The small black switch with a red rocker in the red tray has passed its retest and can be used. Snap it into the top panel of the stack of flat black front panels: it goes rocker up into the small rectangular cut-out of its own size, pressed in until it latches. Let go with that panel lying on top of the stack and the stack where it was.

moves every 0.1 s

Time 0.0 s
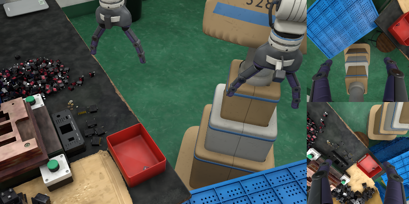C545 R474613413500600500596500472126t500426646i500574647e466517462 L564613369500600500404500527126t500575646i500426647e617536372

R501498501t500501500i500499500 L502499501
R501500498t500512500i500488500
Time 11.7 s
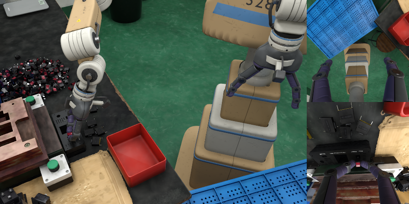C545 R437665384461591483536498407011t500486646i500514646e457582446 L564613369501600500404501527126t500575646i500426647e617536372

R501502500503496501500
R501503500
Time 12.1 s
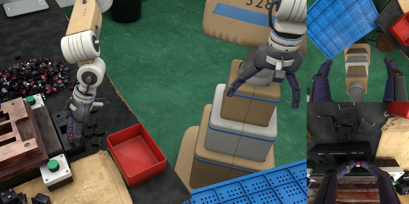C545 R437666384461591485539501408011t500486646i500514646e458582445 L564613369501600500404501527126t500575646i500426647e617536372

R503499502
R503498502
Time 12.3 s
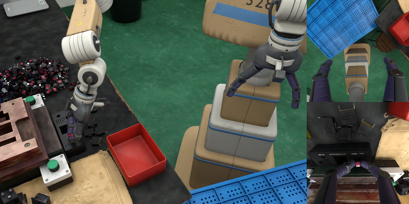C545 R437666384461591485539501408011t500486646i500514646e458582445 L564613369501600500404501527126t500575646i500426647e617536372

R503498502
hold
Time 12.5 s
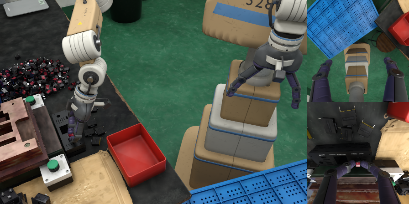C545 R437666384461591485539501408011t500486646i500514646e458582445 L564613369501600500404501527126t500575646i500426647e617536372

hold
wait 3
R501498500500499500500
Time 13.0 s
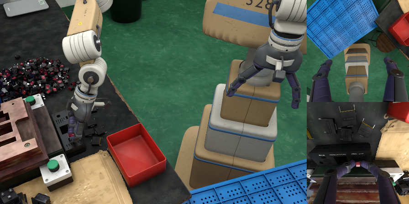C545 R437666384461591485539501408011t500486646i500514646e458582445 L564613369501600500404501527126t500575646i500426647e617536372

R500498500500499499500
R499499500500499498500
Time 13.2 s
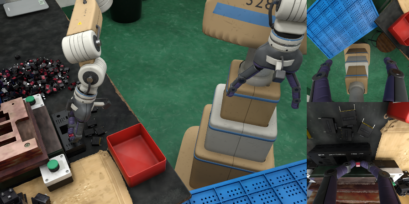C545 R437667384462591484539501408011t500486646i500514646e458582445 L564613369501600500404501527126t500575646i500426647e617536372

hold
R500499501501499499500
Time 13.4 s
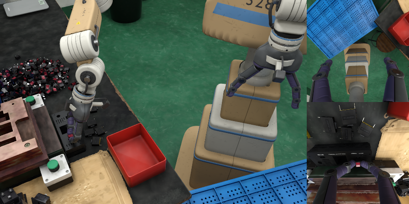C545 R437667384463592484540500408011t500486646i500514646e458582446 L564613369501600500404501527126t500575646i500426647e617536372

R501499501
R502499501500500500500
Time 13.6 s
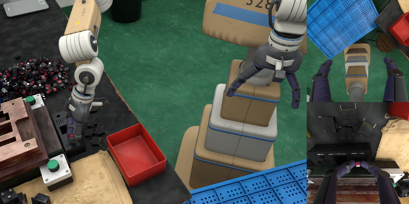C545 R437667384464592485541501409011t500486646i500514646e458582445 L564613369501600500404501527126t500575646i500426647e617536372

hold
hold
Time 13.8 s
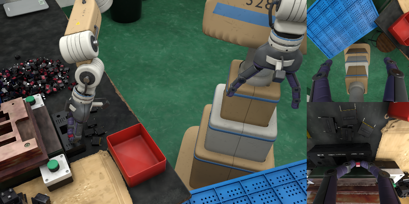C545 R437667384464592485540500408011t500486646i500514646e458582445 L564613369501600500404501527126t500575646i500426647e617536372

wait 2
R501499500
hold
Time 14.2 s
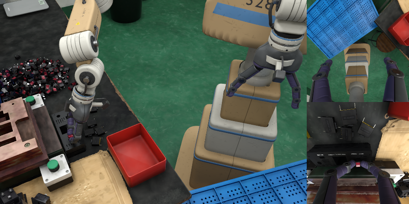C545 R437667384464592485540501408011t500486646i500514646e458582445 L564613369501600500404501527126t500575646i500426647e617536372

R501499501
hold
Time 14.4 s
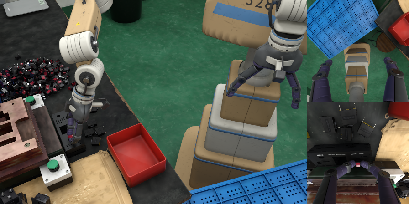C545 R437668384464592485540501408011t500486646i500514646e458583445 L564613369501600500404501527126t500575646i500426647e617536372

hold
hold
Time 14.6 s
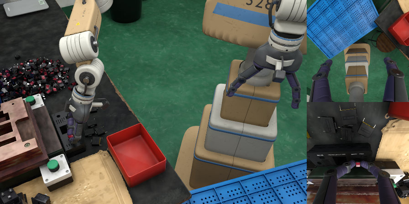C545 R437668384464592485540501408011t500486646i500514646e458583445 L564613369501600500404501527126t500575646i500426647e617536372

Rt500503499i500496499
Rt500500499i500499500
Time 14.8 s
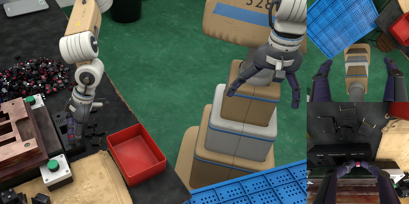C545 R437668384464592485540501408012t500486646i500514646e458583445 L564613369501600500404501527126t500575646i500426647e617536372

Rt500498500i500502500
Rt500498500i500502500
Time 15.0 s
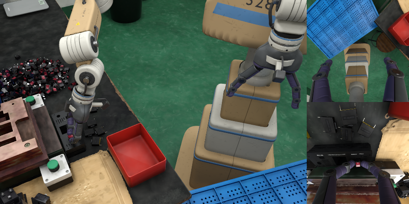C545 R437668384464592485540501408014t500485646i500515646e458583445 L564613369501600500404501527126t500575646i500426647e617536372

hold
Rt500499500
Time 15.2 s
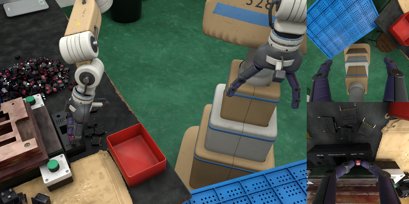C545 R437668384464592485540501408016t500484646i500516646e458583445 L564613369501600500404501527126t500575646i500426647e617536372

Rt500498500
Ri500501500
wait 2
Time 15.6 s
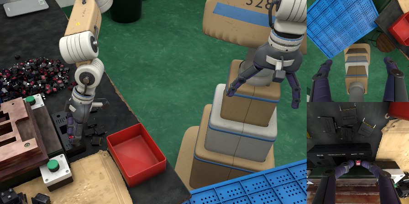C545 R437668384464592485540501408018t500482646i500517646e458583445 L564613369501600500404501527126t500575646i500426647e617536372

hold
R502494501
R502490501
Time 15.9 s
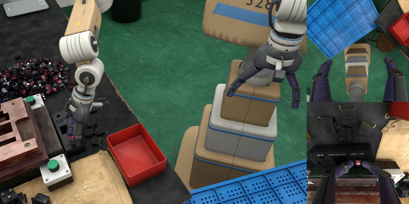C545 R437667384464592485540500408018t500482646i500517646e458582445 L564613369501600500404501527126t500575646i500426647e617536372

R501489501
R501490500
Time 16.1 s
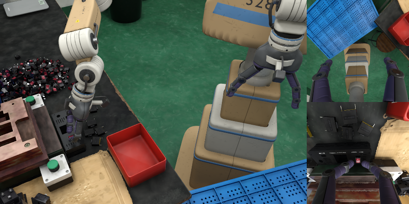C545 R437665384464592484540500409018t500482646i500517646e457581446 L564613369501600500404501527126t500575646i500426647e617536372

hold
hold
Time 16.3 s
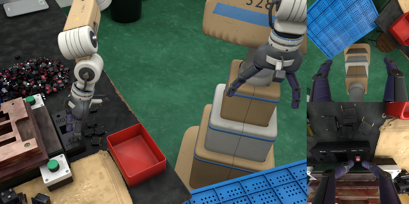C545 R437664384464592484540500409018t500482646i500517646e457581446 L564613369501600500404501527126t500575646i500426647e617536372

R501498501
hold
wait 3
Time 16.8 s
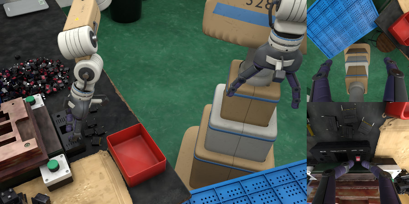C545 R437664384464592485540500408018t500482646i500517646e457581445 L564613369501600500404501527126t500575646i500426647e617536372

R502498501501495498500t500504500i500495500
R502499501502490495500
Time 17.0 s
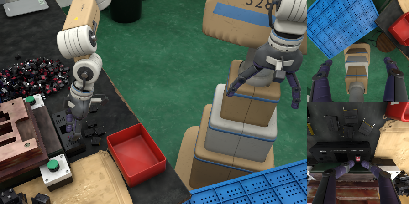C545 R437664384466593484545501410014t500484646i500515647e457581446 L564613369501600500404501527126t500575646i500426647e617536372

R502499501501492496500t500504500
Rt500504500i500495500
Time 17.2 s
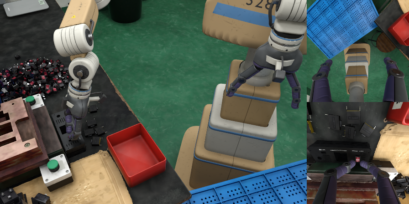C545 R437664384470594483549500413010t500486646i500513646e457580447 L564613369501600500404501527126t500575646i500426647e617536372

Rt500504500i500495500
Rt500504500i500495500
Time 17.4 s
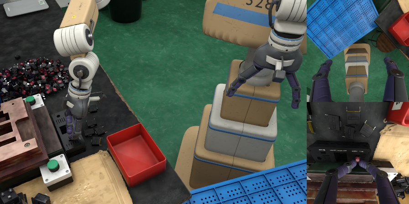C545 R437664384470594483549500413004t500489646i500509647e457580447 L564613369501600500404501527126t500575646i500426647e617536372

Rt500504500i500495500
Rt500504500i500495500
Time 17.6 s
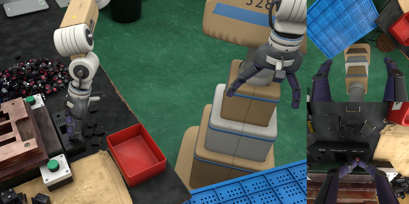C545 R437664384470594483549500413000t500491646i500507647e457580447 L564613369501600500404501527126t500575646i500426647e617536372

Rt500504500
Rt500503499i500495498
Rt500504498i500493497
R501498501
hold
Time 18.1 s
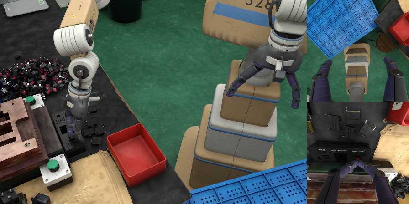C545 R437664384470594483549500413000t500493646i500506647e457580447 L564613369501600500404501527126t500575646i500426647e617536372

R501499502501500499500
R501501502
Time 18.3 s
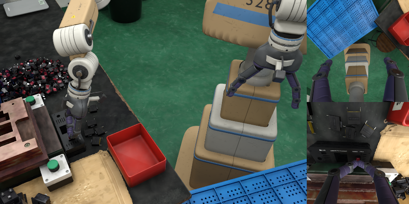C545 R437664384471594484549500413000t500493646i500506647e457580447 L564613369501600500404501527126t500575646i500426647e617536372

R501501501
R501502501t500503499i500494498
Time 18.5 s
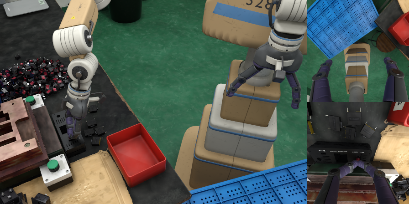C545 R437665384471594484549500413000t500493646i500506647e457580447 L564613369501600500404501527126t500575646i500426647e617536372

R502502501i500495498
R502502501
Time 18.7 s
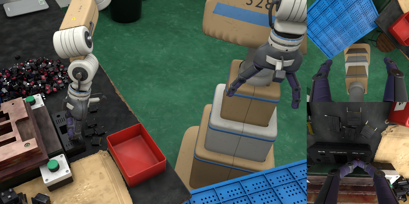C545 R437666384471594484549500413000t500492646i500505647e457581447 L564613369501600500404501527126t500575646i500426647e617536372

R501501501
R501501501
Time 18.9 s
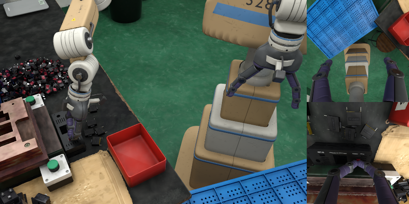C545 R437667384471594484549500413000t500492646i500505647e457581447 L564613369501600500404501527126t500575646i500426647e617536372

Rt500503498
hold
Ri500496498
Rt500503499
hold
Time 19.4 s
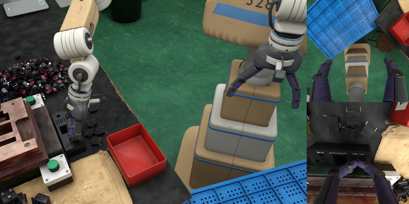C545 R437667384471594484549500413000t500492646i500505646e457581447 L564613369501600500404501527126t500575646i500426647e617536372

R501502501t500502499
R501504501
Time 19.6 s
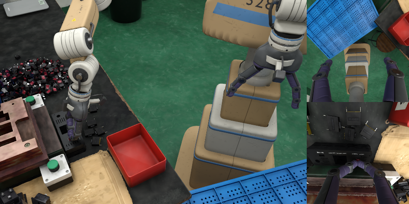C545 R437667384471594483549500413000t500492646i500505646e457581446 L564613369501600500404501527126t500575646i500426647e617536372

R501505502i500497499
R501506502
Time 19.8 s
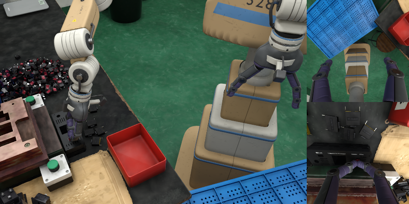C545 R437667384470594483549500413000t500491646i500504645e457582446 L564613369500600500404500527126t500575646i500426647e616536372

R501506503
R501506503t500506497i500495498
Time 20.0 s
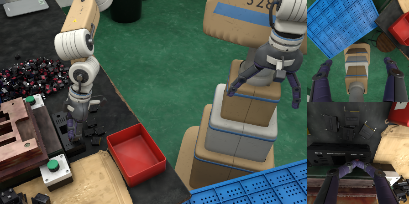C545 R437667384470594483549499413000t500491646i500503644e457582446 L564613369500600500404500527126t500575646i500426647e616536373

R501507503t500512494i500487494
Rt500517492i500480490
R501507504
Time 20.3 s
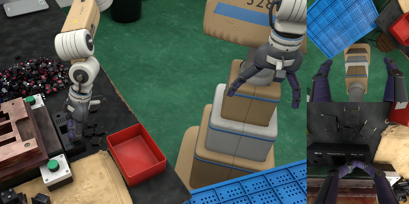C545 R437668384470594483549500413000t500492645i500502643e457582446 L564613369500600500404500527126t500575646i500426647e616536373

hold
Rt500517492
Ri500480490
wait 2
R501508503
R501509503
R501510503
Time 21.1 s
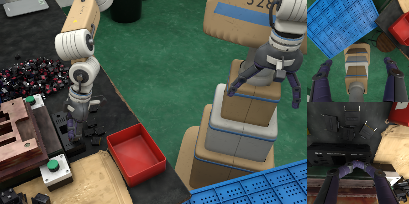C545 R437668384470594483549500413000t500492645i500502643e457582446 L564613370500600500404500527126t500575646i500426647e616536373

hold
hold
R501511503
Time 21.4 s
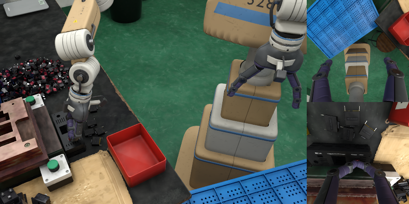C545 R437668384470594483549500413000t500492645i500502643e458582446 L565613369500600500404500527126t500575646i500426647e616536373

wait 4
R501510503
hold
hold
hold
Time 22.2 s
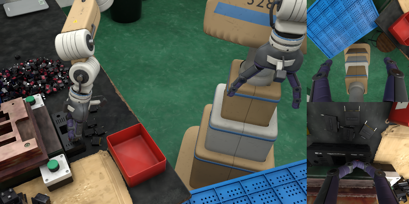C545 R437668384470594483549500413000t500492645i500502643e458582446 L565613369500600500404500527126t500575646i500426647e616536373

R500501502
R501501503
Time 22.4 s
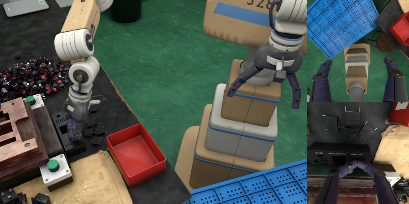C545 R437667384471594484549500413000t500492645i500503644e458582446 L564614369501600500404501527126t500575646i500426647e616536373

R501498503i500479490
R501494503t500517492
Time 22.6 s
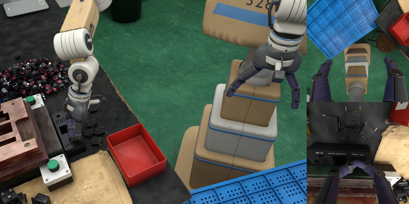C545 R437667384471594484549500413000t500493645i500503645e457582446 L564614369501600500404501527126t500575646i500426647e616536373

R501490502
R502488501i500478488
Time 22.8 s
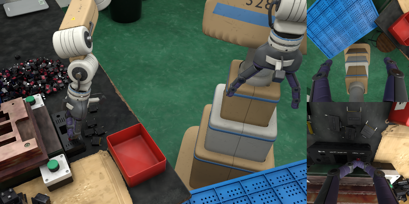C545 R437665384471594484549500413000t500493646i500503645e457581447 L564613369501600500404501527126t500575646i500426647e617536372

hold
R501496501
